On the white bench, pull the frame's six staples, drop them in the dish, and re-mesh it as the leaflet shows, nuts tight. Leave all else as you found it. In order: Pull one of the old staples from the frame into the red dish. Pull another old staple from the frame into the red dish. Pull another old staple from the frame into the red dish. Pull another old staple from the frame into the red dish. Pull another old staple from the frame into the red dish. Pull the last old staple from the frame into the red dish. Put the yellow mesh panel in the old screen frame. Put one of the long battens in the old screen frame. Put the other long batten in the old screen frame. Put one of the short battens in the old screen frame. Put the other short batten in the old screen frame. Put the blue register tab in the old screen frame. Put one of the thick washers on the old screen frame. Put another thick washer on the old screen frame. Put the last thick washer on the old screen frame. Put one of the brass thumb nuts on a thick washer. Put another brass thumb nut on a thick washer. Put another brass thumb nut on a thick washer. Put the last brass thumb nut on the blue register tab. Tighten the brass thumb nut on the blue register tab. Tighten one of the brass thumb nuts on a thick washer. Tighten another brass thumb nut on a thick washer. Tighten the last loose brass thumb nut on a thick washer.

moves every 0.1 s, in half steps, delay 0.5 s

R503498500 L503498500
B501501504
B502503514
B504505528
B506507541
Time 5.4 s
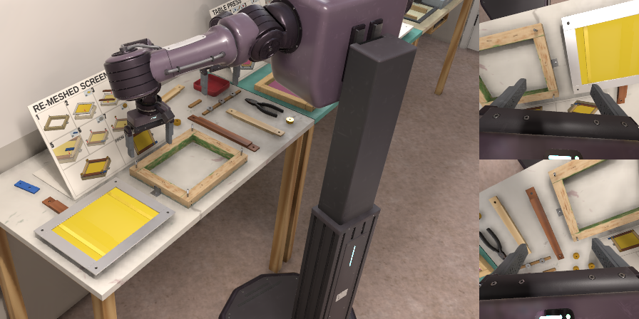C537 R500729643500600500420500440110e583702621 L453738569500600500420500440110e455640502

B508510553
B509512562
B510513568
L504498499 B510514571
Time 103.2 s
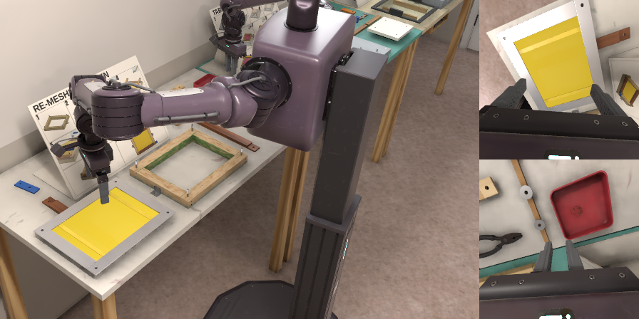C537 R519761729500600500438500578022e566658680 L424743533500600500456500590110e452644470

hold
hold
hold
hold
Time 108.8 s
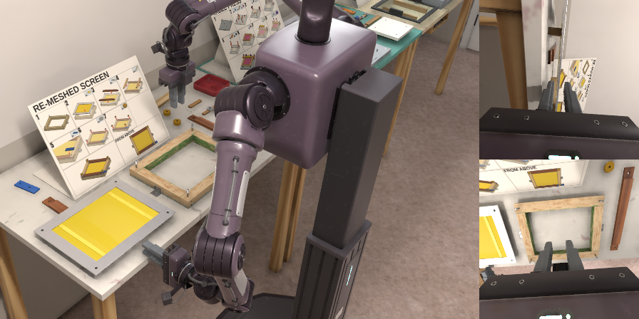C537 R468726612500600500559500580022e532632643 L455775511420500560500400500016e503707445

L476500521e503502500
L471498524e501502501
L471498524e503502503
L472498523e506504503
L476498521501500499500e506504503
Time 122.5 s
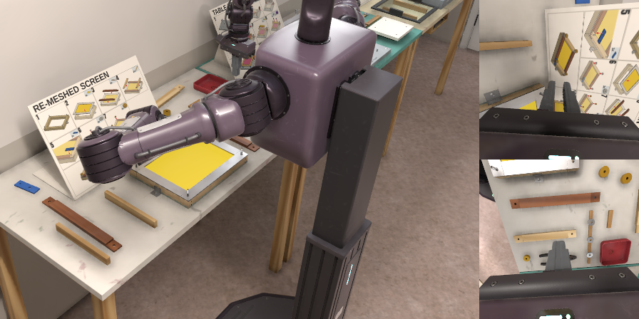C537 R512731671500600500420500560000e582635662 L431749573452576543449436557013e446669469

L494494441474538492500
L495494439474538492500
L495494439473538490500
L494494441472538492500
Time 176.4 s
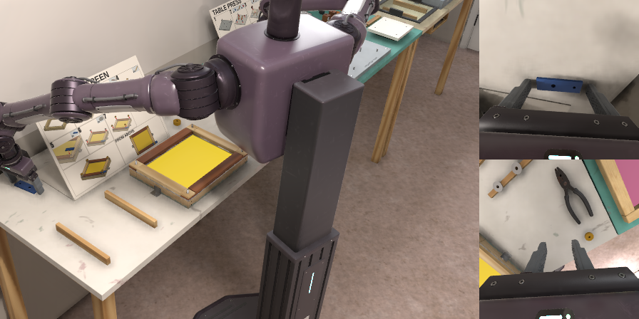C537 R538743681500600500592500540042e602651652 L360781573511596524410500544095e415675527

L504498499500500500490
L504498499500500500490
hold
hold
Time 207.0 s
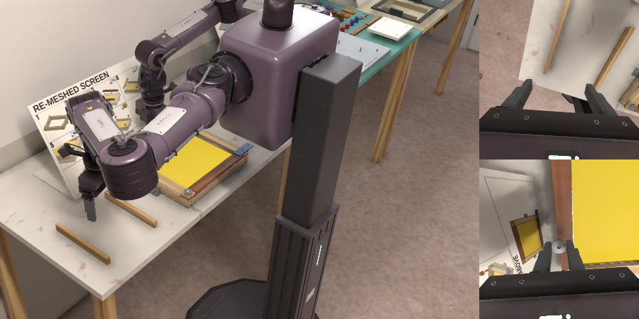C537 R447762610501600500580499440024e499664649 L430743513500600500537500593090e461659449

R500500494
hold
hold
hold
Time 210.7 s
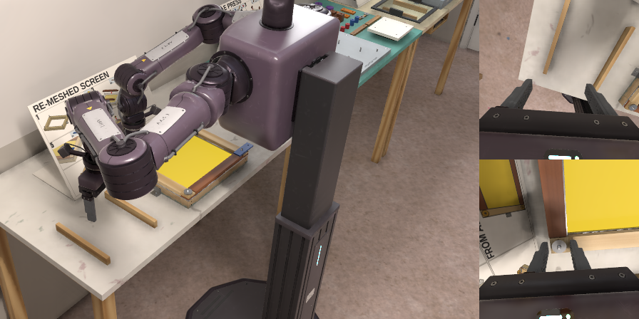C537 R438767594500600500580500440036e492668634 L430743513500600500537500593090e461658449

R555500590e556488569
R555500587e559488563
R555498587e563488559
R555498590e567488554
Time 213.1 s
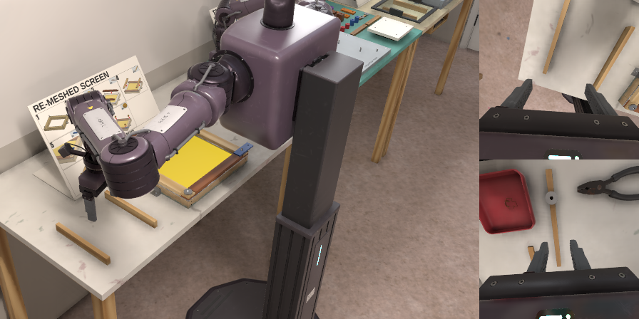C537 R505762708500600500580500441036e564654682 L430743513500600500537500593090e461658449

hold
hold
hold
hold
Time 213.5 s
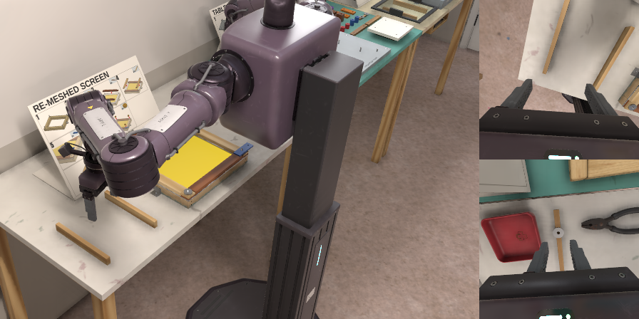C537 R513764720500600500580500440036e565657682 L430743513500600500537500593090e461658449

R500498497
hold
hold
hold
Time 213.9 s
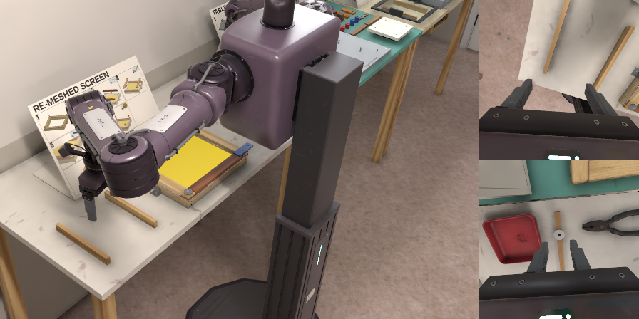C537 R513764720500600500580500440036e564657682 L430743513500600500537500593090e461658449

R500520497
R500542497
R501550499
R501548499
R503542497
R501534499
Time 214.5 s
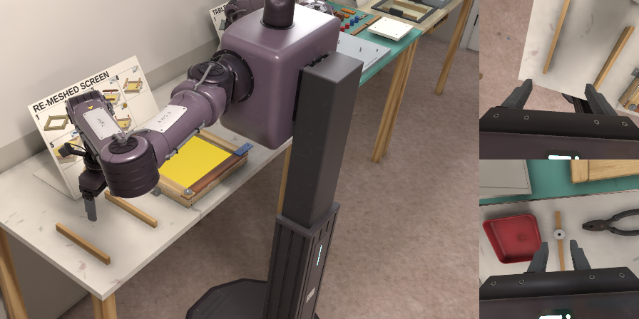C537 R512766720500600500580500440036e563658682 L430743513500600500537500593090e461658449

R501518499
hold
R501498499
R501498499500500503464
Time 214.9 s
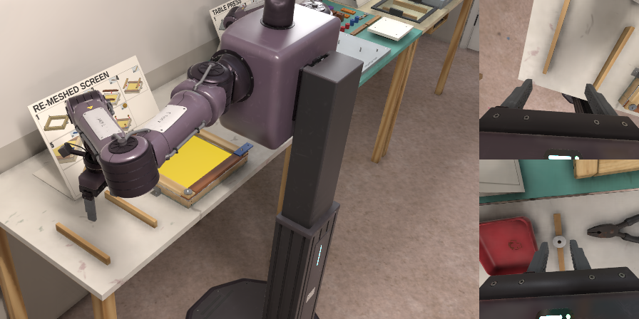C537 R512777720501600500580499440036e559663681 L430743513500600500537500593090e461658449

hold
R501500499500500500500
hold
hold
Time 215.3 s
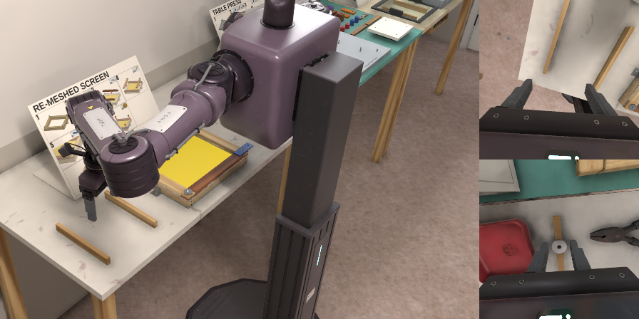C537 R512780720500600500580500440036e558665681 L430743513500600500537500593090e461658449

hold
hold
hold
R501466499
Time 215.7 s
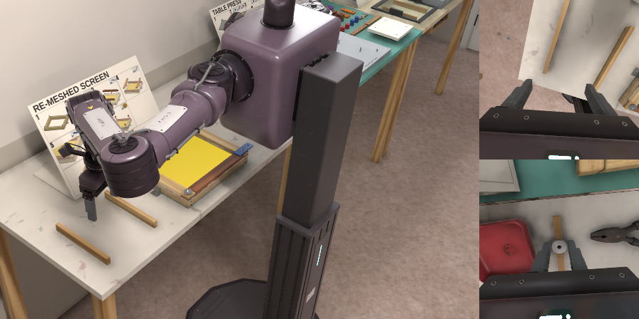C537 R512780720500600500580500440024e559665681 L430743513500600500537500593090e461658449

R500434494
R494420477
R483424455e523462503
R468450430
R457482410
R454498402
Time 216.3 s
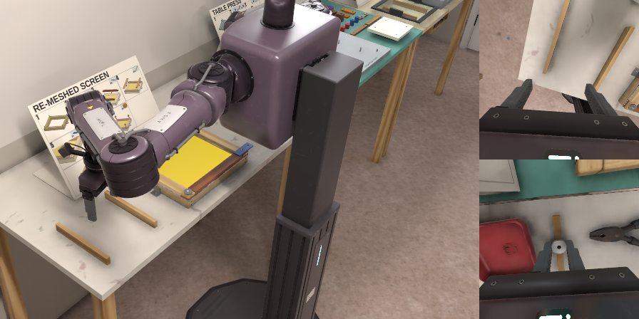C537 R512775720499600500580500440024e562661682 L430743513500600500537500593090e461658449

R456500402
R455498403e466500503
R455498403e455498501
R454498402
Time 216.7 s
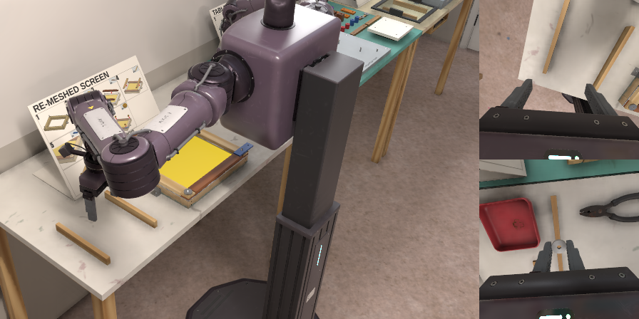C537 R507762708499600500580501440024e566656682 L430743513500600500537500593090e461658449

R456500402
R458502403
R455500403
R455504403e423508484
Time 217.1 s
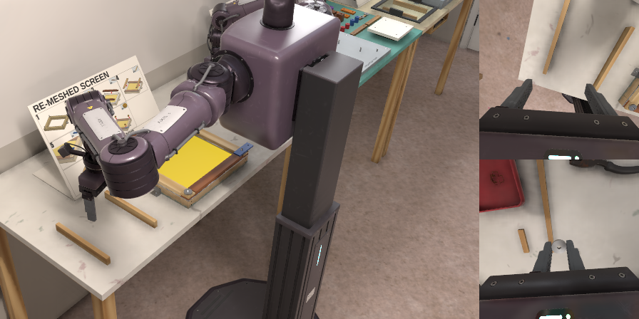C537 R496762686500600500580500440024e559656682 L430743513500600500537500593090e461658449

R458506406
R465508424
R475508445
R488504472
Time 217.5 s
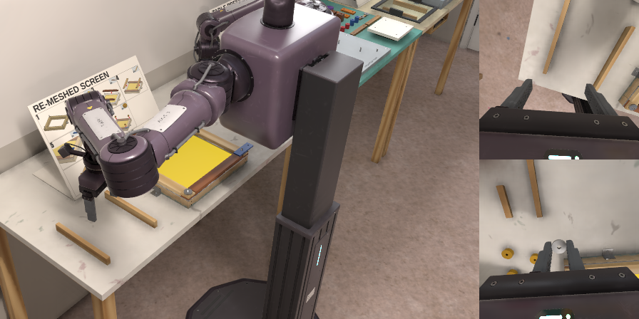C537 R486762664500600500580500440024e547659680 L430743513500600500537500593090e461658449

R500500492
hold
hold
hold
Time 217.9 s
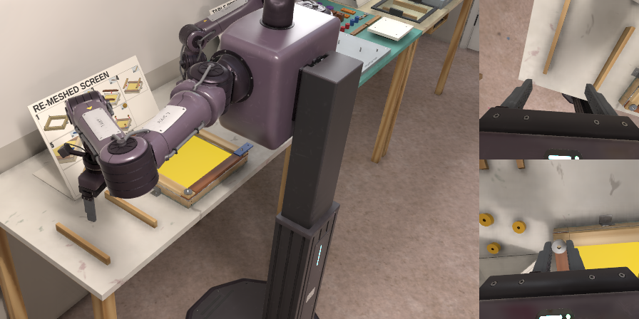C537 R476764646500600500580500440024e533661676 L430743513500600500537500593090e461658449

hold
hold
hold
R503498503
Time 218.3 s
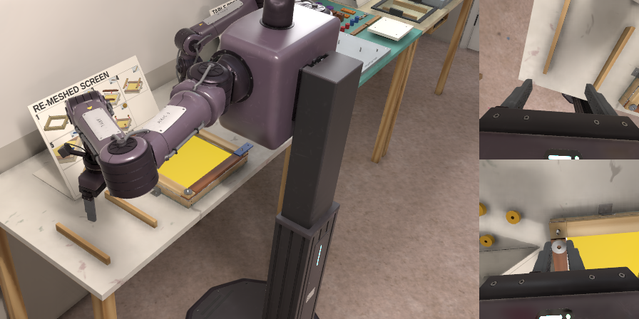C537 R475764643500600500580500440024e533661676 L430743513500600500537500593090e461658449

hold
hold
R503500500
R507504507
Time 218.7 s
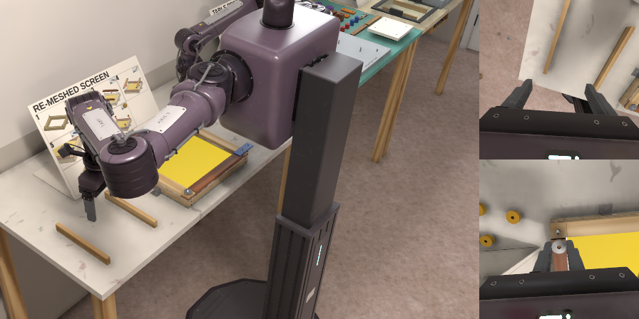C537 R475764643500600500580500440024e533661676 L430743513500600500537500593090e461658449

R517512520
R520514522
R511508511
R503504503
R501504499
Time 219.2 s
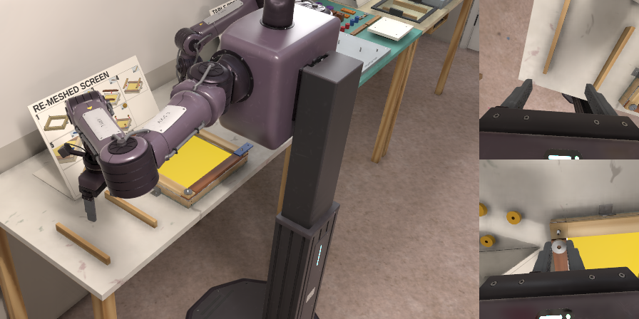C537 R475764644500600500580500440024e533662676 L430743513500600500537500593090e461658449

R503506500
R503506500
R503504500
R504502501
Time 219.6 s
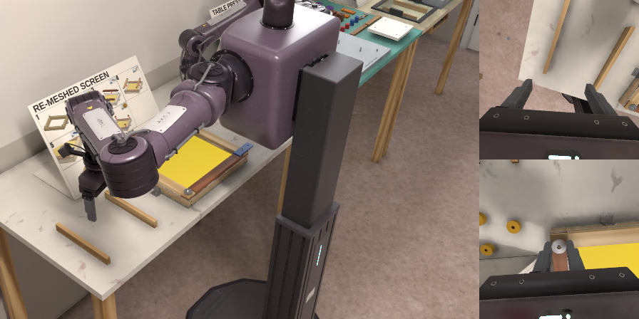C537 R478767647500600500580500440024e536662677 L430743513500600500537500593090e461658449

hold
hold
hold
R503506500
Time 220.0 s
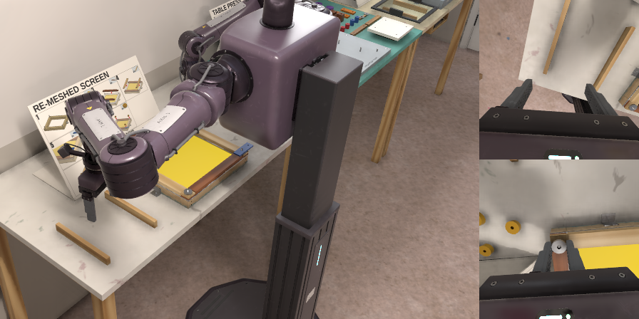C537 R478768647500600500580500440024e535663677 L430743513500600500537500593090e461658449

R503512500500500500512
R503508500
hold
hold
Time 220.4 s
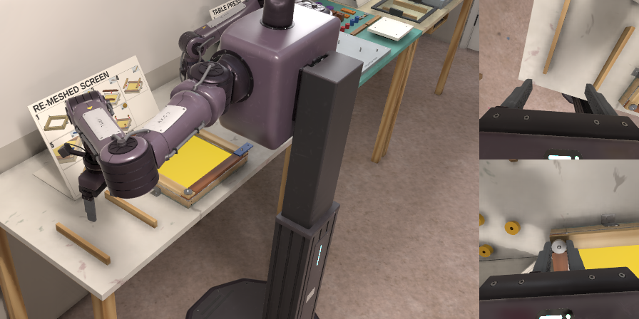C537 R478768647500600500580500440024e536663677 L430743513500600500537500593090e461658449

R503496500500500500503
R509472503500498500500
R520448508500492500500e523468511
R554458519500474500500e555464521
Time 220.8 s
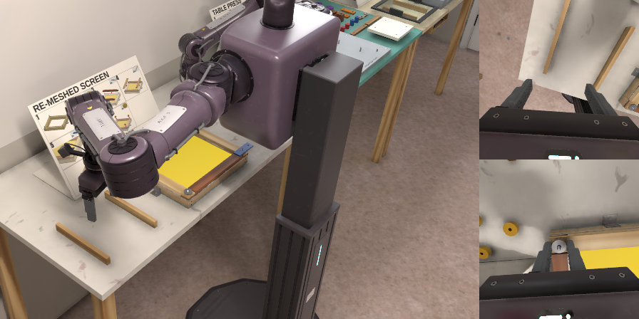C537 R478770647500600500580500440036e535664677 L430743513500600500537500593090e461658449

R589482531500456500500e584474523
R604496537500448500500
R605500538500446500500
R604500537500446500500
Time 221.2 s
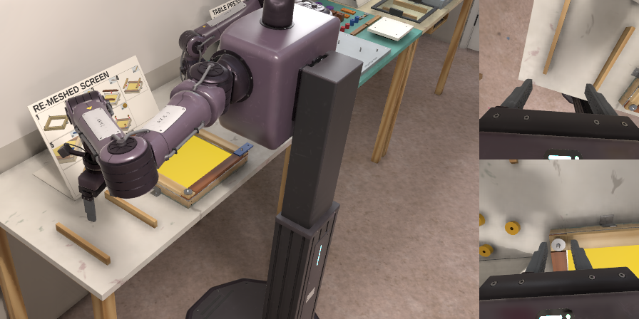C537 R480764648500600500582500443039e538661678 L430743513500600500537500593090e461658449

R602500536500448500500
R602498536500448500500
R605500536500446500500
R604500537500446500500
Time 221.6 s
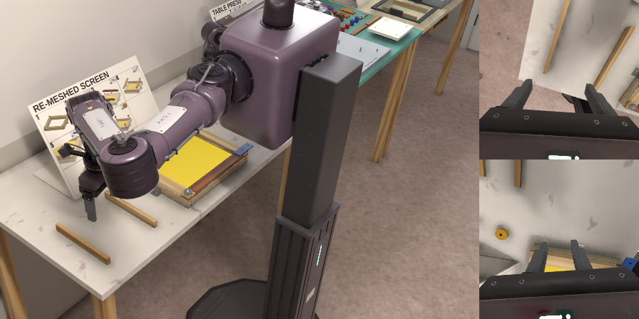C537 R501762655500600500597500477039e559656682 L430743513500600500537500593090e461658449

R602500536500448500500
R602500536500448500500
R604502537501450499500e591504432
R604504537501448499500e576492434
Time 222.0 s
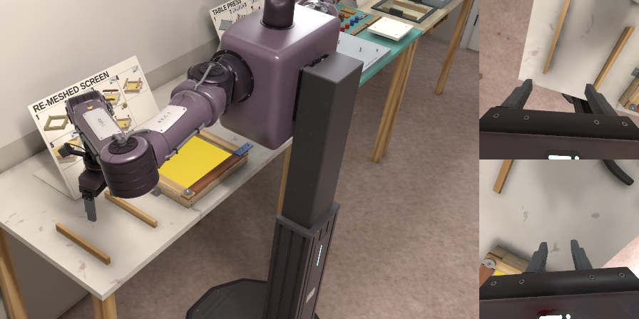C537 R523762664500600500599500517039e587656677 L430743513500600500537500593090e461658449

R599508536500448500500e563492436
R581508529500456500500e542498449
R560508522501466499500
R533504512501480499500
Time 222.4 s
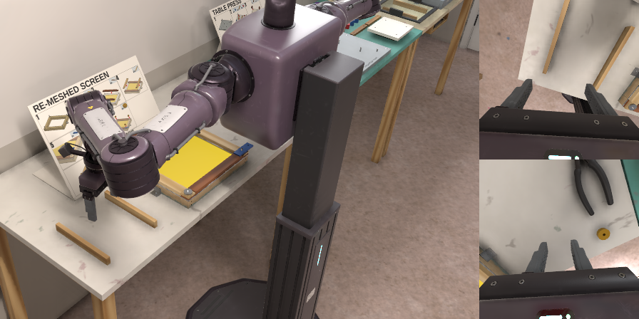C537 R546762672500600500584501554039e611659662 L430743513500600500537500593090e461658449

hold
hold
hold
hold
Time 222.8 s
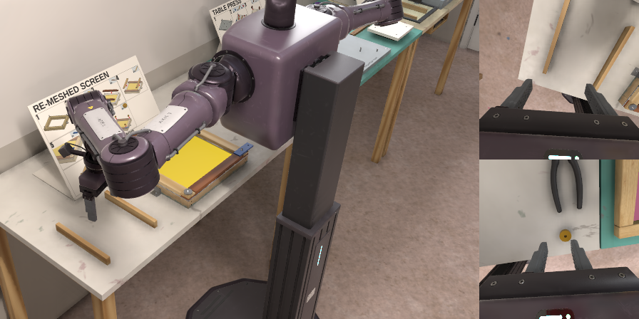C537 R564764678500600500562500578039e622657651 L430743513500600500537500593090e460658449

R503500497
R501512499
R500534497
R500550497
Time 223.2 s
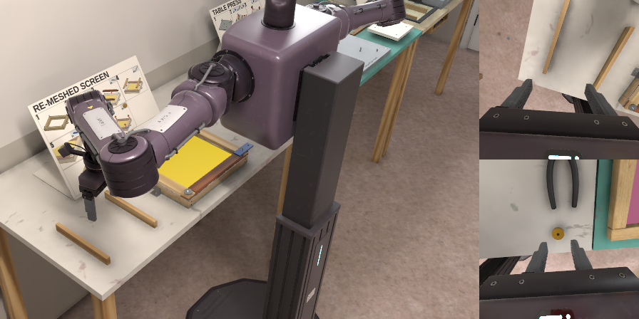C537 R565764679500600500560500580039e622657650 L430743513500600500537500593090e460658449

R500556497
R499552499e471496536
R501542499e469494534
R501528499e479496524
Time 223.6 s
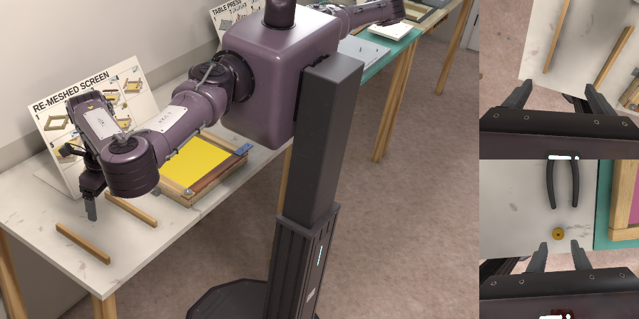C537 R565768679500600500560500580039e621657652 L430743513500600500537500593090e460658449

R503512497e493500510
Re499500501
hold
R499498499500500503461
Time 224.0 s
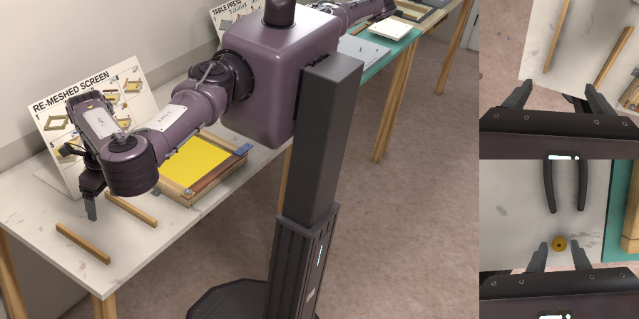C537 R565779679501600500560500580039e614656660 L430743513500600500537500593090e460657449

R499500499
R501500499500500500500
hold
hold
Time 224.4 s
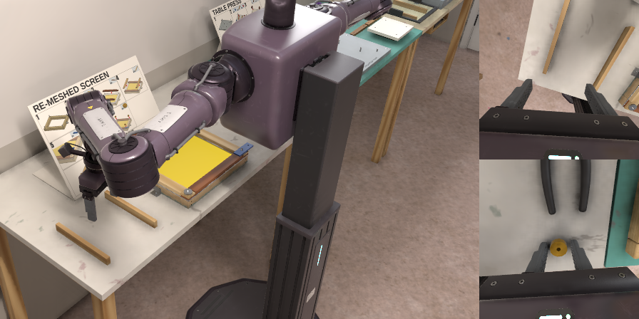C537 R565781678500600500560500580039e613656661 L430743513500600500537500593090e461658449

hold
hold
hold
hold
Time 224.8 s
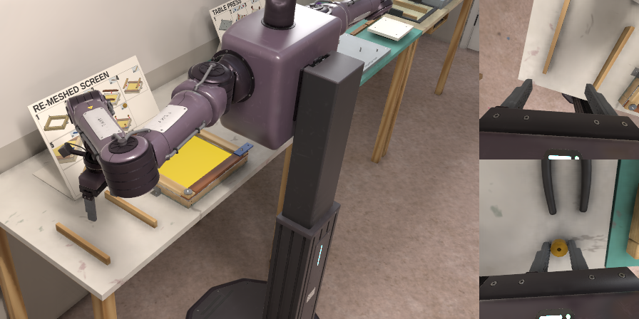C537 R565781678500600500560500580027e613656661 L430743513500600500537500593090e460658449

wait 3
R500466497
R499432496
R491418486500494500500
R481420471500484500500
R464446448500462500500
R447476428499440499500e485506519
R437492419499430499500e467512540
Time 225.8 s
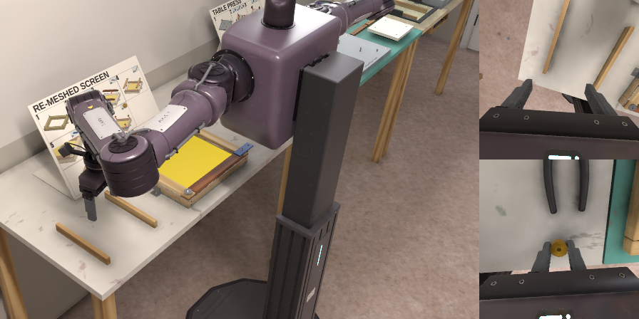C537 R565774678499600500560500580027e617655657 L430743513500600500537500593090e461658449

R433498415500430500500e452516549
R434500410500432500500
R435498412500432500500
R435498412499432501500
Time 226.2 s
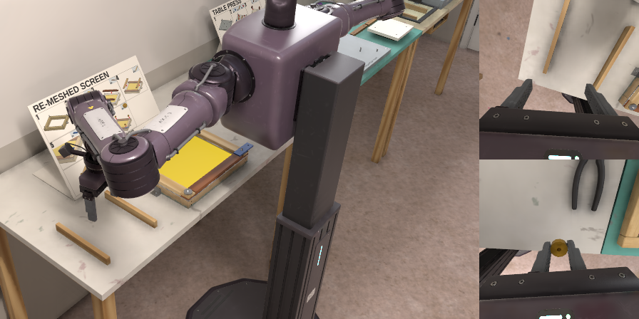C537 R557762667500600500535500594027e619654655 L430743513500600500537500593090e460658449

R435498412499432501500
R435500412500432500500
R434500413500432500500e335536543
R433498412500432500500
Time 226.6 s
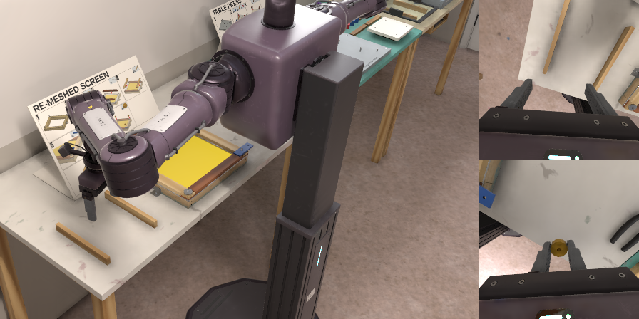C537 R542762649500600500482500598027e604658668 L430743513500600500537500593090e460658449

R433498412500432500500
R435498409499432501500e324514474
R435498412499432501500e324486454
R435498414500432500500e337478435
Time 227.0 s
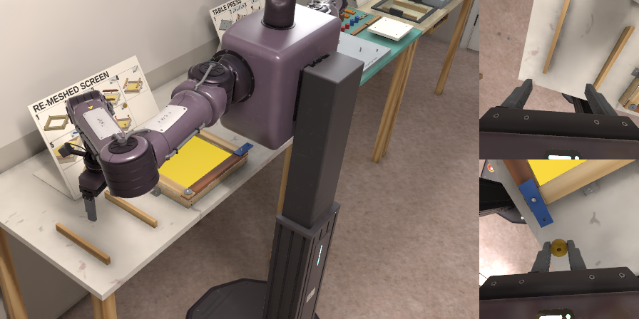C537 R527762629500600500434500575027e574666680 L430743513500600500537500593090e461658449

R435498412500432500500e356474424
R435498412499432501500e379470415
R437498413499432501500
R437500413499434501500
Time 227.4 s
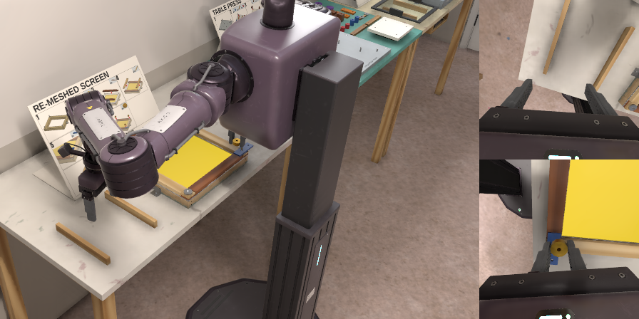C537 R511762610500600500405500532027e534669675 L430743513500600500537500593090e461658449

R435500414499434501500
R437502416500434500500
R438506417500434500500
R450508431499444501500
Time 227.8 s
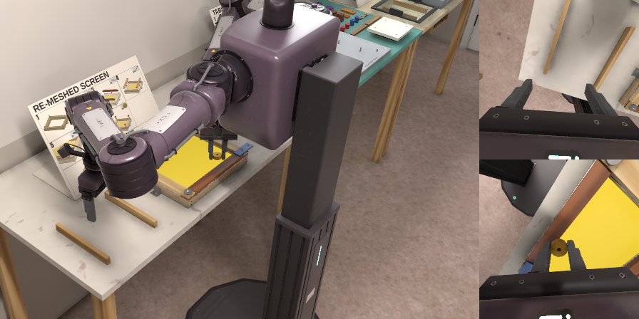C537 R496762590500600500402500479027e506664657 L430743513500600500537500593090e461658449

R464506451499456501500
R483502475499476501500
R497500494
hold
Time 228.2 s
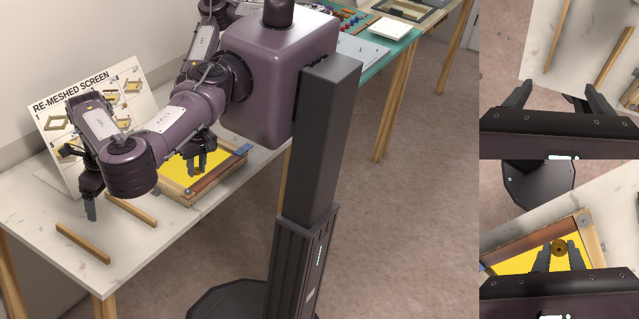C537 R481763571501600500425501434027e492663636 L430743513500600500537500593090e461658449

R503498503500500500500
hold
R503500497
R514504491
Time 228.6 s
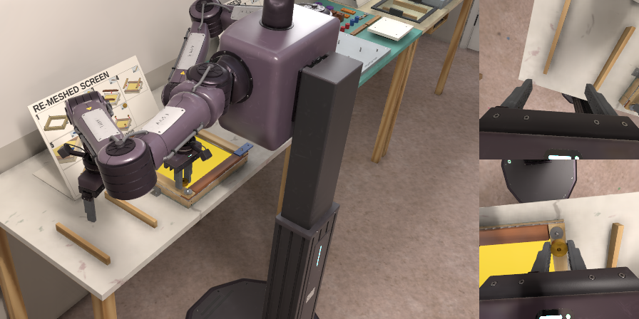C537 R476764564500600500440500420027e490663629 L430743513500600500537500593090e460658449

R525508486
R521508490
R508506497
R503506500
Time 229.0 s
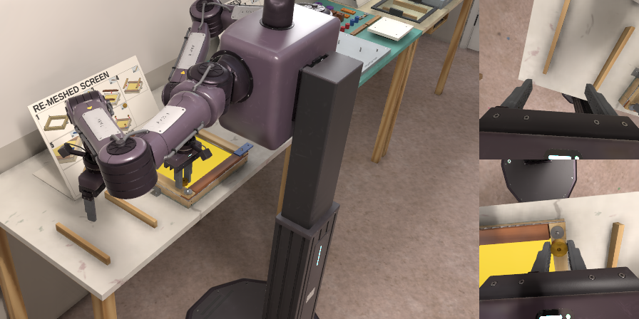C537 R476764564500600500440500420027e490663629 L430743513500600500537500593090e461658449

R501506501
R501506501
R501508501500508500500
R501508501500544500500
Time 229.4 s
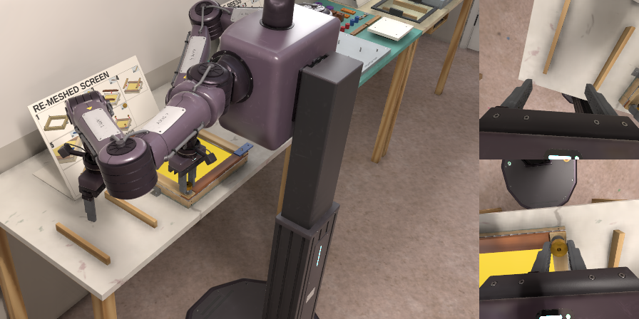C537 R479766562500600500440500420027e489664627 L430743513500600500537500593090e461658449

R501508501500582500500
R504506501501600501500
R504504501501604501500
R503502500500604500500
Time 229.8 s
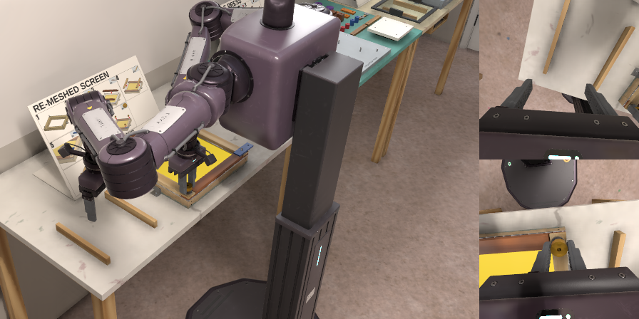C537 R479767562501600500438500421027e489665627 L430743513500600500537500593090e461658449

R503502500500604500500e504514504
R503502500500604500500e501504501
R503502500500602500500e500500500
R501502501500602500500e501504501
